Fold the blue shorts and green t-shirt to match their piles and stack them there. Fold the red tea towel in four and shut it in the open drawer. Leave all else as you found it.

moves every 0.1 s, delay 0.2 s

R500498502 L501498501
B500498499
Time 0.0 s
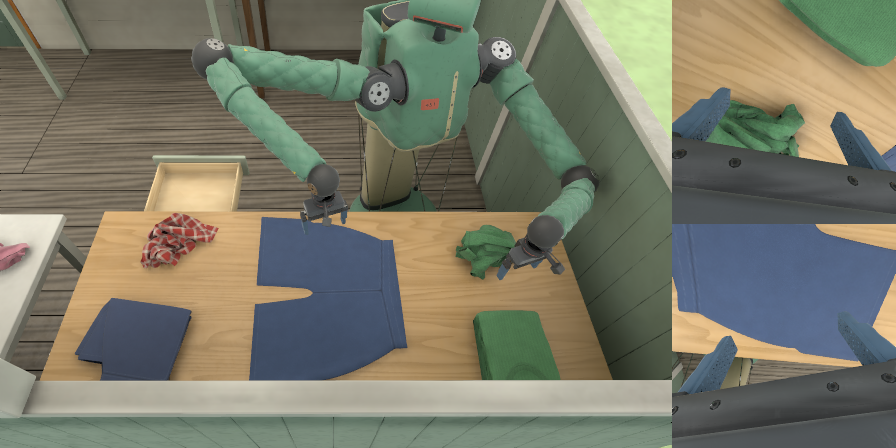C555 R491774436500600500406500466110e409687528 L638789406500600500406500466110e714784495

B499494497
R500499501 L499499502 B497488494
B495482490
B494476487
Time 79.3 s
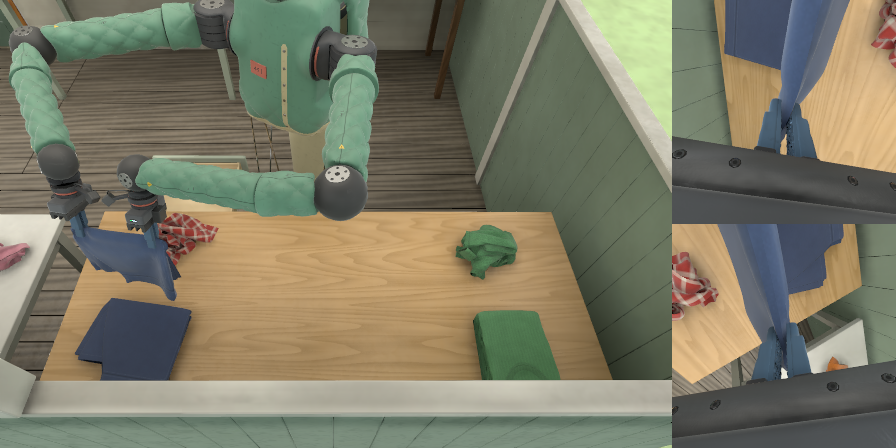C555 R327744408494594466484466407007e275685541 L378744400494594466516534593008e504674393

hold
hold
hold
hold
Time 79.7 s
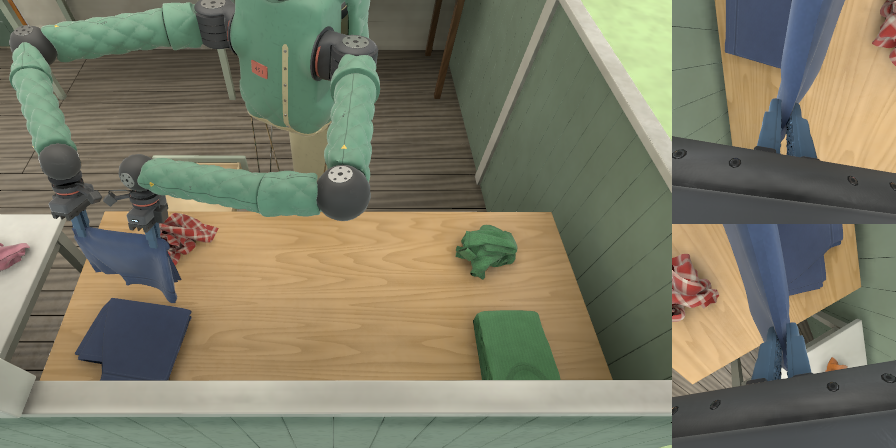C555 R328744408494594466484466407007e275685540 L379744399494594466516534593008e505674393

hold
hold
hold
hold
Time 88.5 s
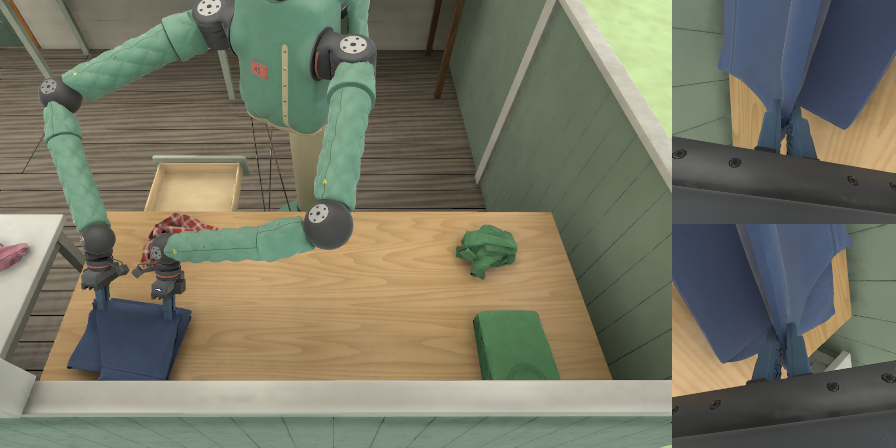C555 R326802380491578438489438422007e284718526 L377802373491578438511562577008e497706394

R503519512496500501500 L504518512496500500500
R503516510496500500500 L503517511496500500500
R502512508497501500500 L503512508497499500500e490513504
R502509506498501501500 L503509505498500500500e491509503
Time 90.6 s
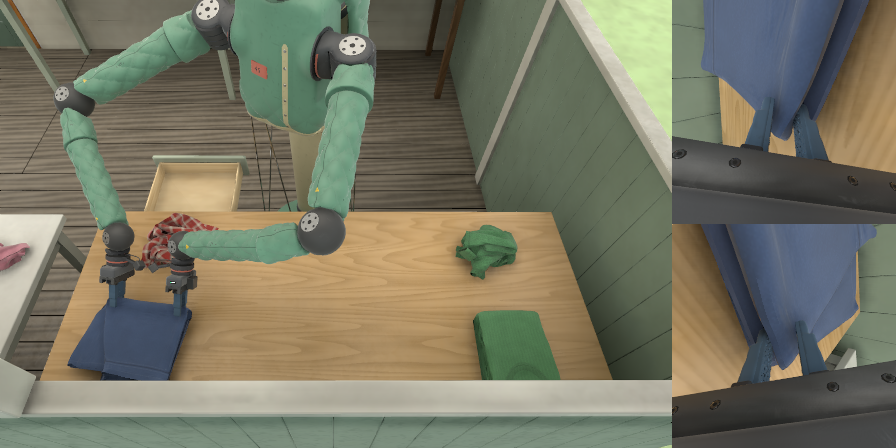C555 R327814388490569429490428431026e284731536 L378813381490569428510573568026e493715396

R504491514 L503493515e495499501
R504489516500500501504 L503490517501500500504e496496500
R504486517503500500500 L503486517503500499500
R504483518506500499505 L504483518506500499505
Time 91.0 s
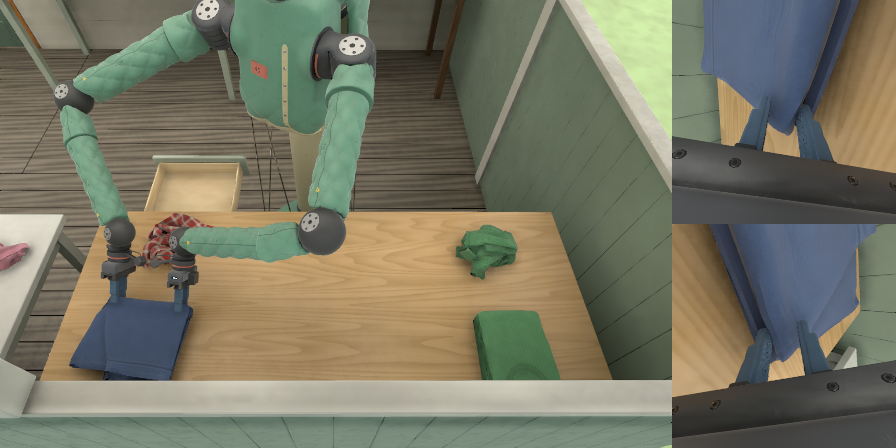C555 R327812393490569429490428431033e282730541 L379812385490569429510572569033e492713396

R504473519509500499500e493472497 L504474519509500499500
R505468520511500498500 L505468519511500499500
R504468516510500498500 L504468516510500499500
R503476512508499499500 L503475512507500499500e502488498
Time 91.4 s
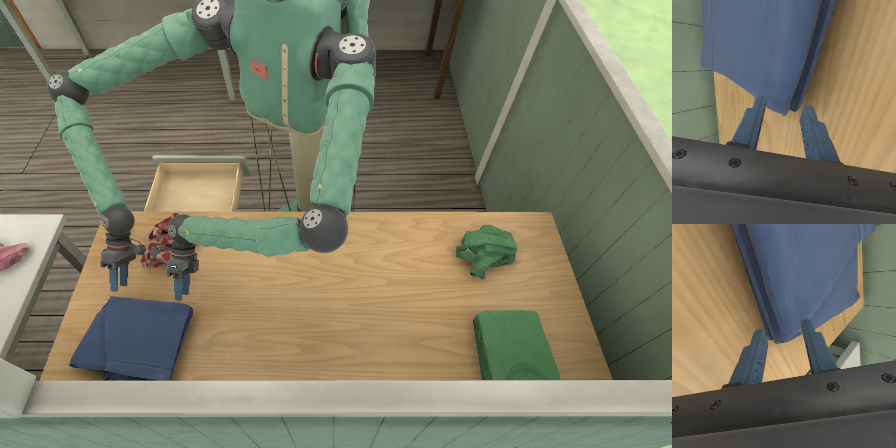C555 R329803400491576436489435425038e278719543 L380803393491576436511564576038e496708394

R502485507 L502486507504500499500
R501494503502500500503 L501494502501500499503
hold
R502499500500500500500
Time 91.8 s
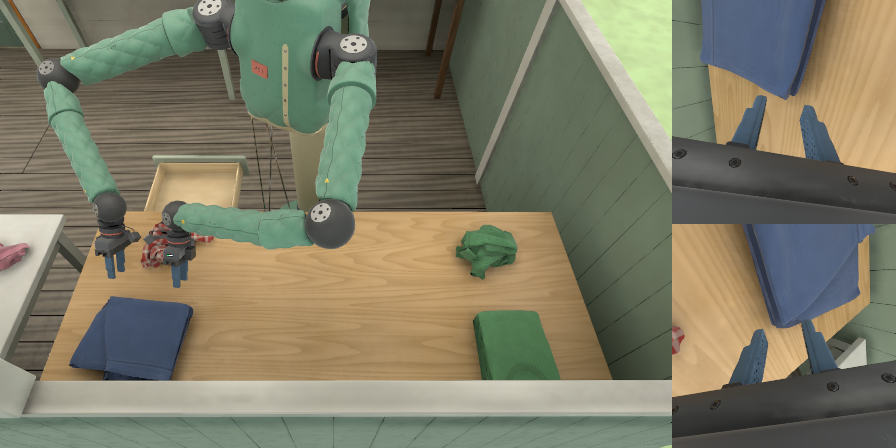C555 R329795405492582443489442419038e277714544 L381795398492582443512557581038e498704393

hold
hold
hold
R501498500
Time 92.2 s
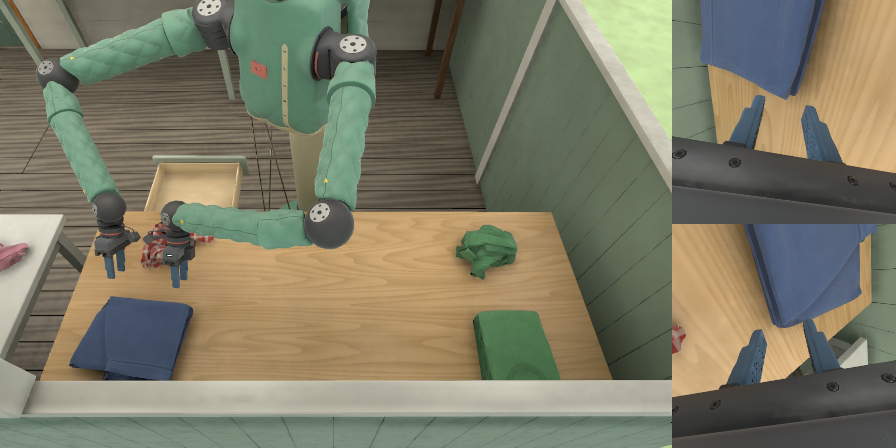C555 R329795405492582443488443419041e277714544 L381795397492582443512557581041e498704393

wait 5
R502499500
hold
hold
hold
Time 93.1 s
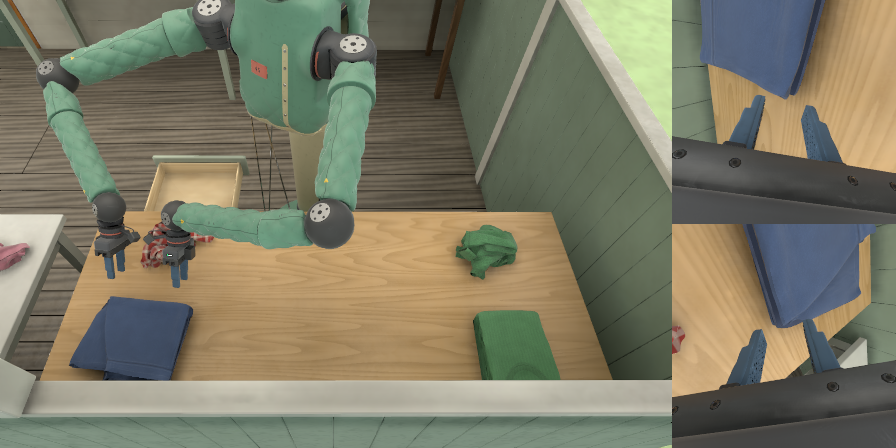C555 R329795405492582443488443419041e277714543 L381795397492582443512557581041e497704393

B498502503
B493509513
R503497501 B485520527
B476530541
B469537553
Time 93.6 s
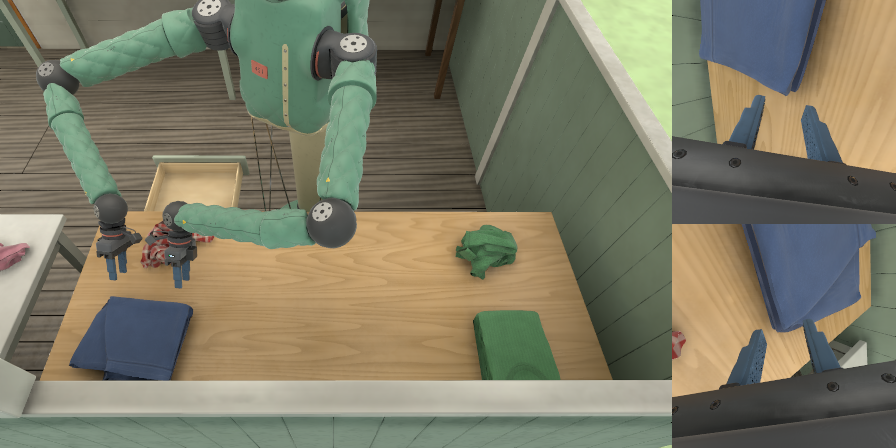C555 R336796402494582443490443419041e283714537 L387795396494582443510557581041e510704396

B463543563
B460547568
B457550573
B459548571
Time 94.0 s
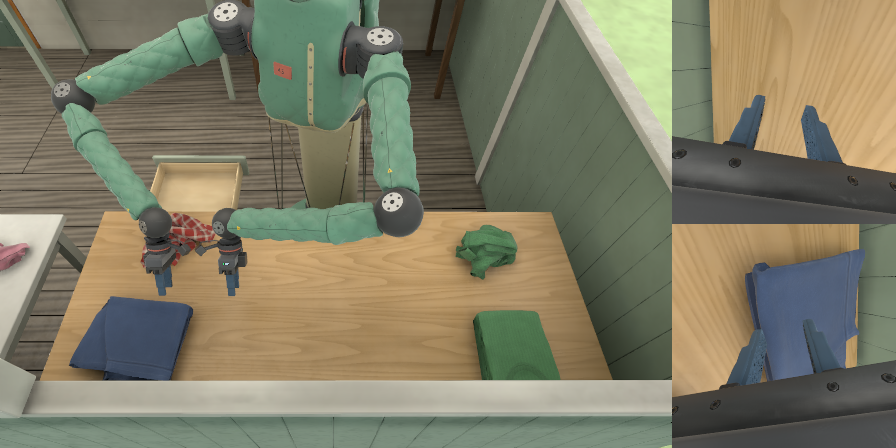C555 R387795388503582443504443418041e314714511 L439795391503582443496557582041e564703412

B462545565
B467541558
B474533547
L499500500500500500500 B482524533
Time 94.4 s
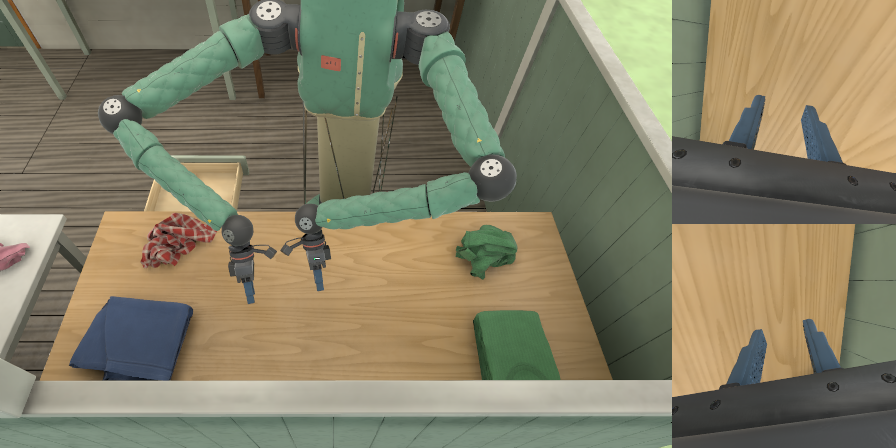C555 R450795384514582444520443421041e352714490 L500794397514582444480557579041e613704440

B490513518
hold
hold
hold
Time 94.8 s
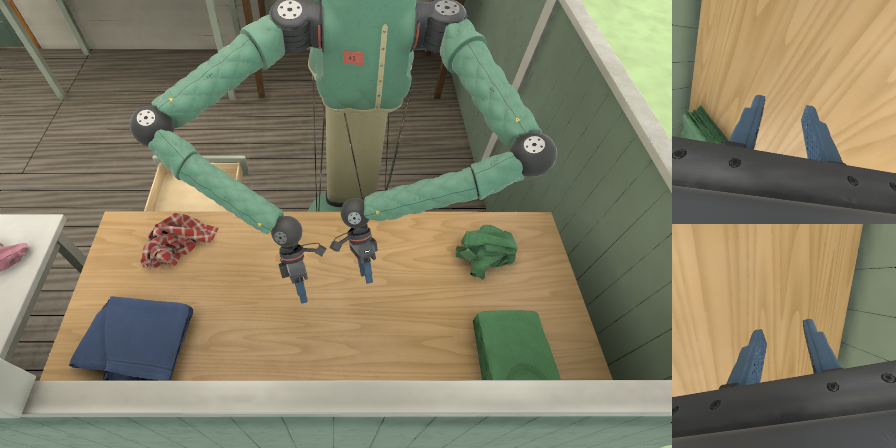C555 R477795385518582446527443422041e365714485 L525795402518582446473557578041e630704452

hold
hold
hold
hold
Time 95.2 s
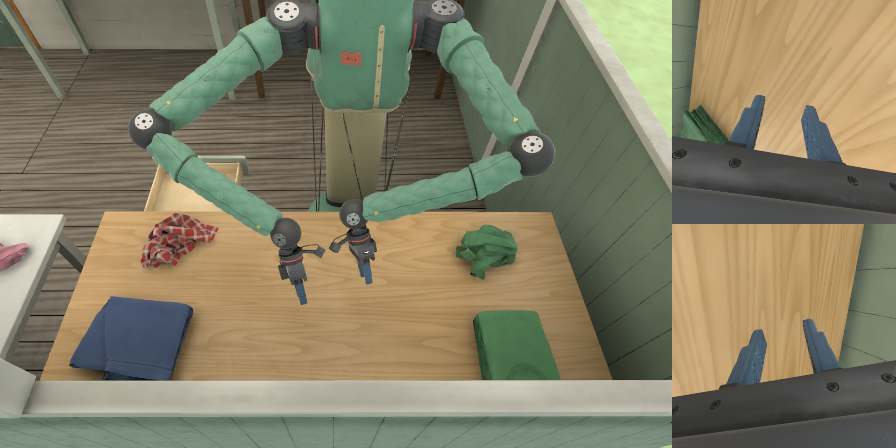C555 R475795385519582446526443422041e365714485 L523795402519582446474557578041e630704452

hold
hold
hold
R511497506502501500503 L510496500500497502503
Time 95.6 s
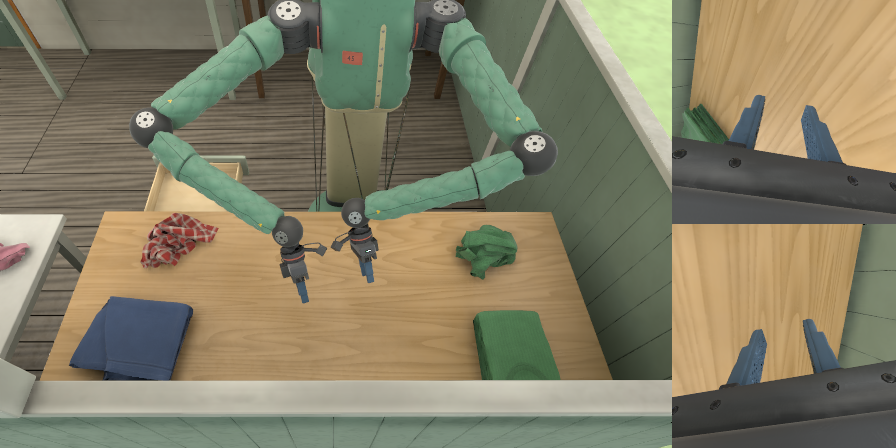C555 R475795385519582446527443422041e365714485 L524795402519582446474557578041e630704452

R523494512503502499508 L521492500501494504508
R536492519505502498500 L533488499502491505500
R544492523507503498507 L539486497503488507514e531498513
R546492524508504498500 L541486497503487507500e533498515
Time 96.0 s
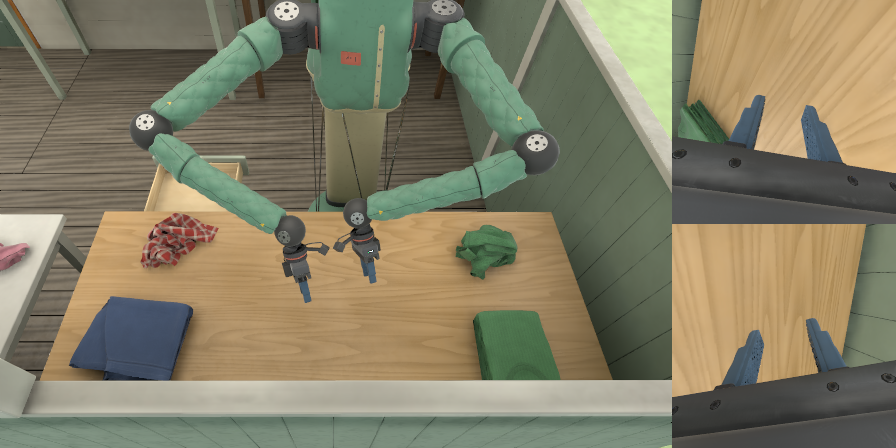C555 R481794388519583448524445420049e368715481 L529793402519583448467555577049e638704455

R547492525508504498506 L541485497503487507506e532498516
R545492525508503497500 L540486497503487507500e531499517
R547491526509503497507 L541485496503487508507e532499519
R546491525509504498500 L541485497503487508500e530498519
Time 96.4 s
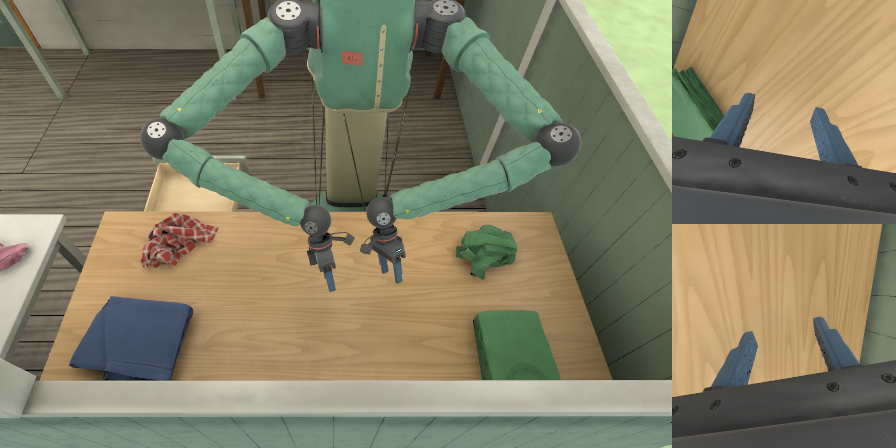C555 R500791398519588457518454413062e378716473 L547787400519587455448548571062e653702463

R548491525508504498506e535505476 L542485497503487507506
R547492525508503497500e535505478 L541485497503487507500
R547492525508503497506 L541485497503487507507
R546492525508504498500 L540485497503487507500
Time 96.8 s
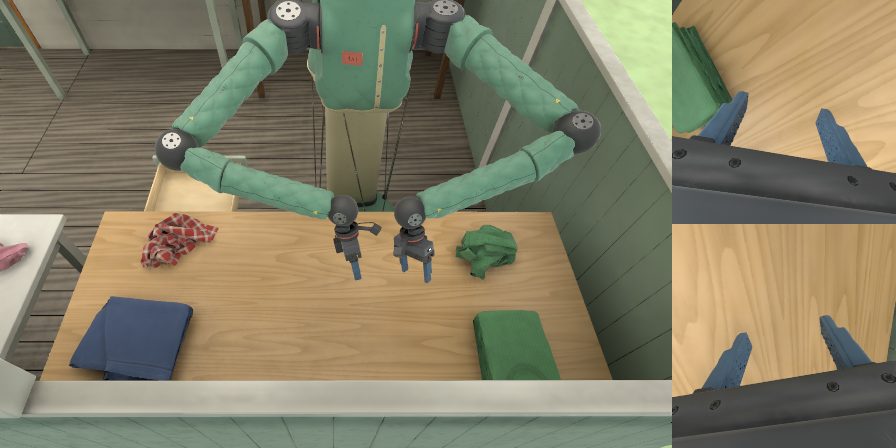C555 R520788409520592467512465407075e392718464 L564782398517591463430538561075e667699472

R546491525508504497507 L540484497503487507506
R546491525508503497500 L540485497503487507500
R545491526508503497506e539507484 L540485497503487507506e520497519
R545490525508504497500e540506485 L538485497503487507500e518496518
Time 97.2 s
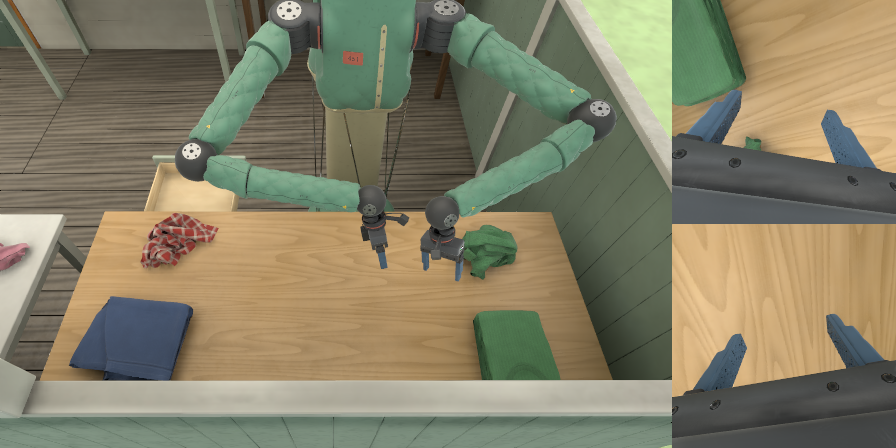C555 R540785419523595478505476403088e407721457 L582776397513594470416527547088e680699483

R544490525508504497507e541507486 L538484497503487507507e516498519
R545491525508503497500 L538485497503487507500e515499517
R545491525508503497506 L538484496503487507506
R545491525508504497500 L539484496503487507500
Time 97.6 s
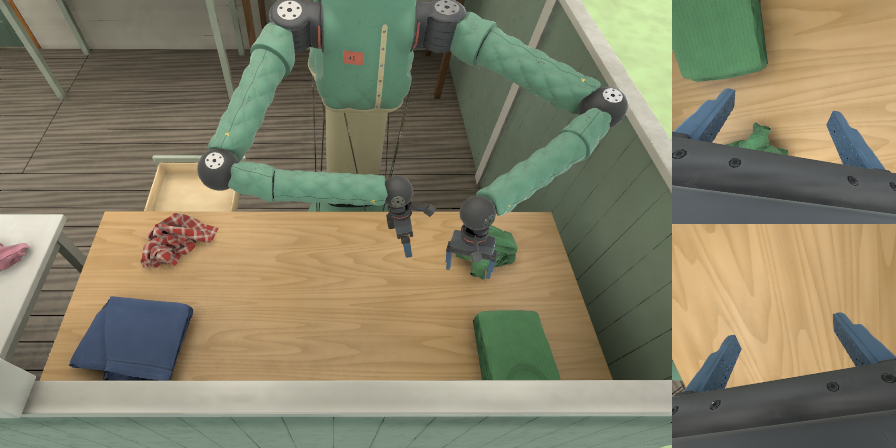C555 R560782430525596488499487401101e423723451 L599770395508597476406515531101e689696493

R543491524508504497503 L537485497503487507503
R536492520507503498500 L531487498502489506500
R526494515505502498500 L521490499501492504500
R512496508 L509494500
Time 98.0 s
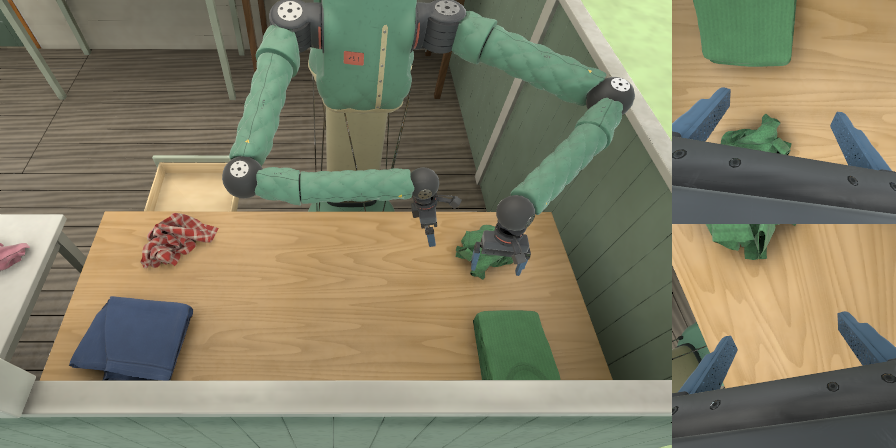C555 R579778440528596498494500400110e439727448 L616765394502598482401504513110e695696502

L501496500
L498498501500500500500
L498498501
hold
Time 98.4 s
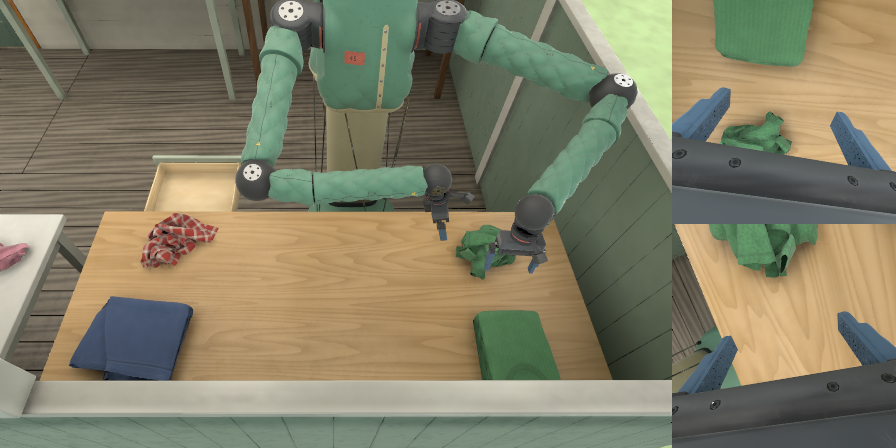C555 R584777443529596500493503400110e442728448 L620763393500598482400501508110e696695503

L500499502500504500500e496498494
L500501502500508500500e497501496
L500502502500513500500
L500504503500516499500
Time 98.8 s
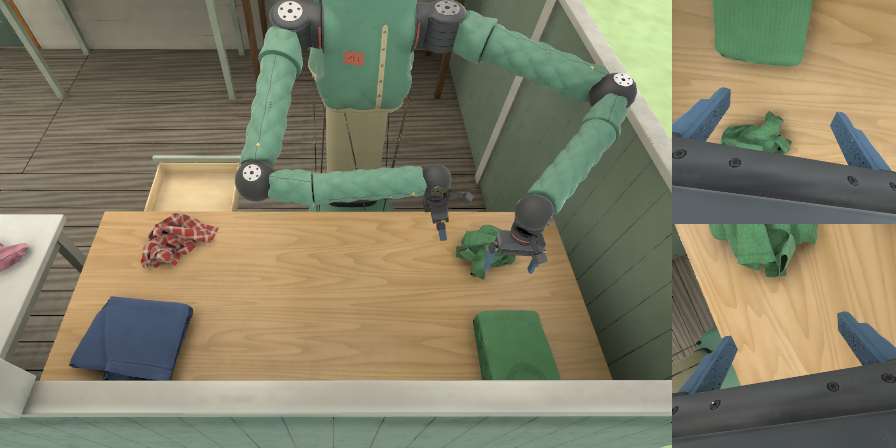C555 R584778443529596500493503400110e442728448 L620763393499598482401501511110e697695504

L500505503500518499500
L500503503500518500500
L501503503500518500500
L501503503500517500500e498502497
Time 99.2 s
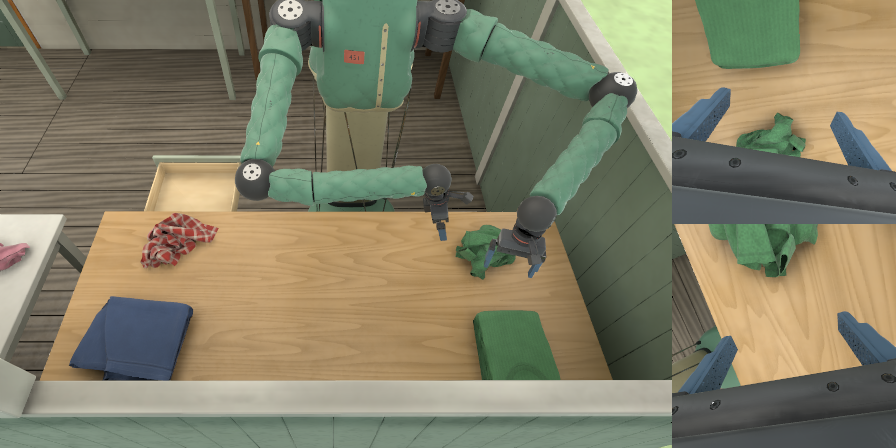C555 R584778443529596500493503400110e442728448 L621765394496598483406502534110e697696505

L500503503500517500500
L500503503500518499500
L500504503501518499500
L501504503500518500500
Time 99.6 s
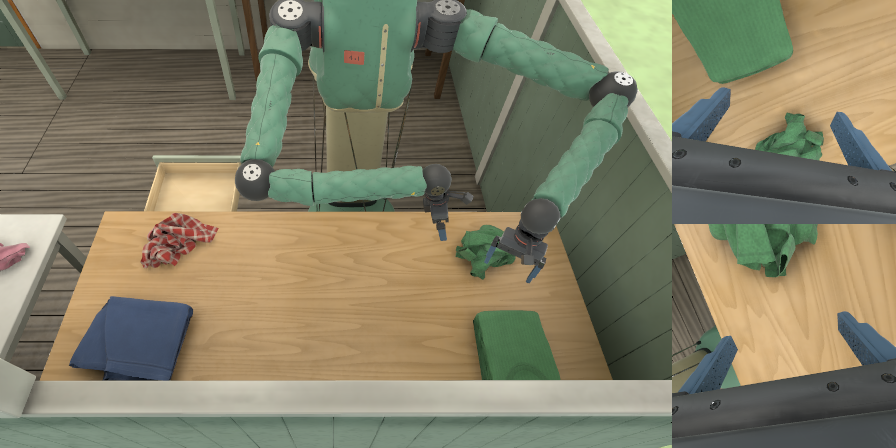C555 R584777443529596500493503400110e442728448 L621768395491599485418501558110e698696506

L501504504500517500500
L501504504500518500500
L500503503500517500500e495501492
L500504503500517500500
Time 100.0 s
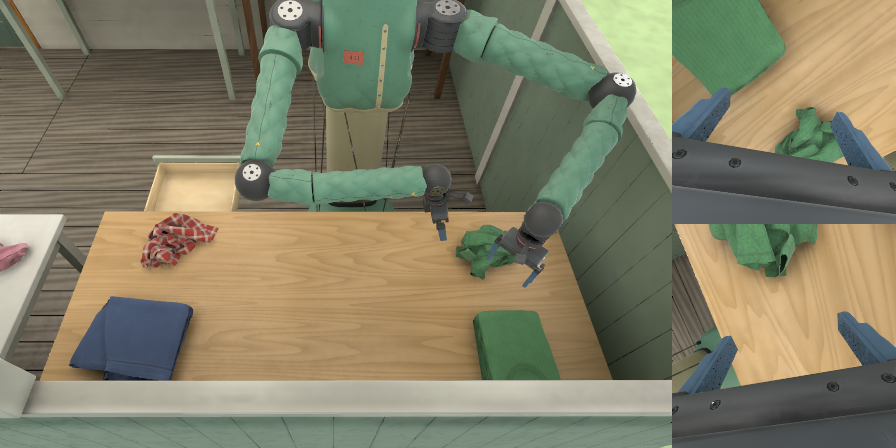C555 R584778443529596500493503400110e442728448 L622770396488599488437501577110e698698507

L501503503500518499500
L501503504500518499500
L500503504500518500500
L501504504501518500500
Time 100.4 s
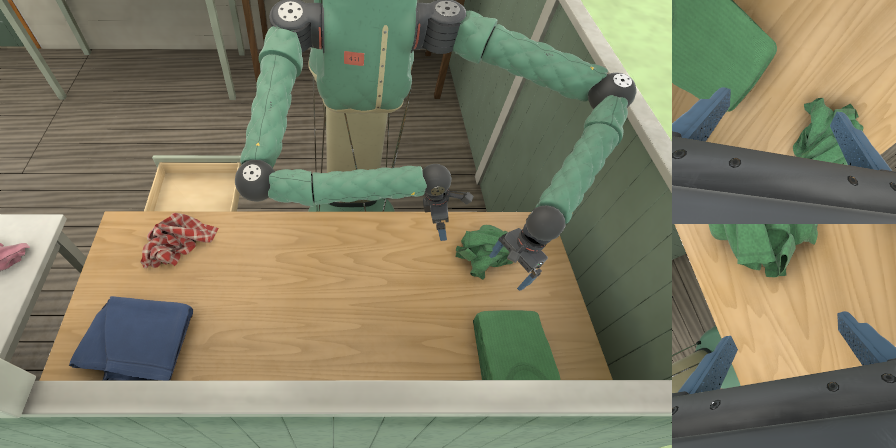C555 R584777443529596500493503400110e442728448 L623772396486599492459502591110e698698507

L501504504501518500500
L501504503500517500500
L501504503500517499500
L501503504500517499500
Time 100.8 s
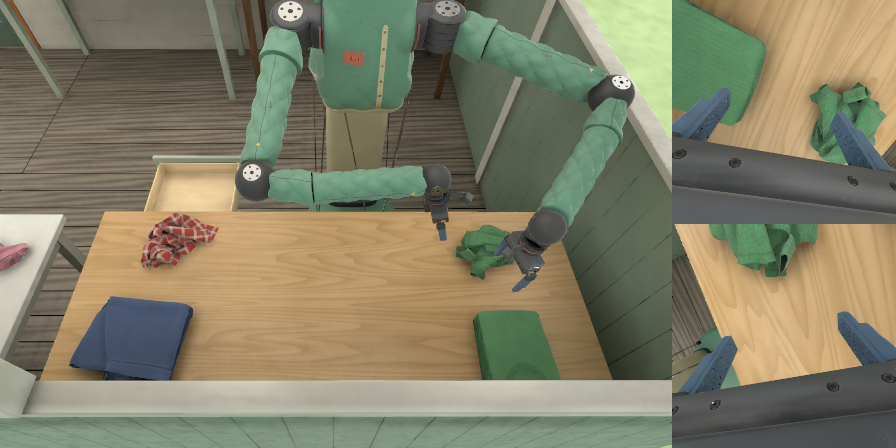C555 R584777443529596500493503400110e442728448 L623775398484599497485501599110e698699506

L501503504500518500500e494501491
L501503503500518500500
L501503503500518500500
L501504504500517500500
